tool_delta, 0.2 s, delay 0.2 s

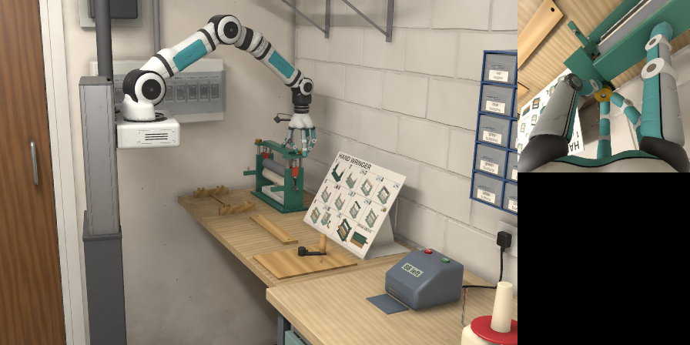R 171 507 2364, 0 100 0, 93 0 38, 23, tips 0 -18 145, 97 -33 142, 10 16 145, -10 18 146, -100 -33 140. Base. Camera 1598, 0 25 97, 100 -1 0

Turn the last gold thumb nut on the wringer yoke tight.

R499499499500500549488t500499500i501500500m501500500r499500500l500500501 B500500500
